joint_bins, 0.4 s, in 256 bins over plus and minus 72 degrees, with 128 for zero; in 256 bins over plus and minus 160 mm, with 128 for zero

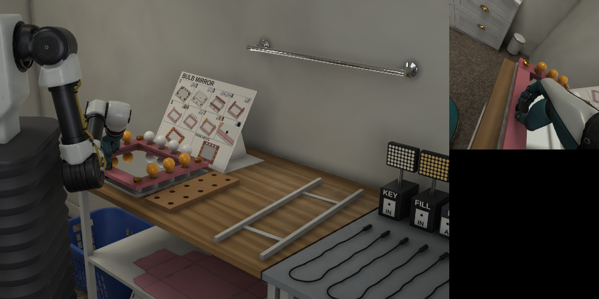R joints -9 9 122 25 -79 -24, 375 -208 58, -1 0 -100, 86 51 0, 19, tips 18 29 124, 24 62 125, 2 63 125, -10 43 56, -22 42 50. Torso joints 398. Base. Camera -1496 -664 779, 94 3 -34, 3 -100 -1

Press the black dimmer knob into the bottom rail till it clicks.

128 128 128 128 128 128 51 126 96 142 131 145 134 126 145 136 128 128 128 128 128 128 128 128 128 128
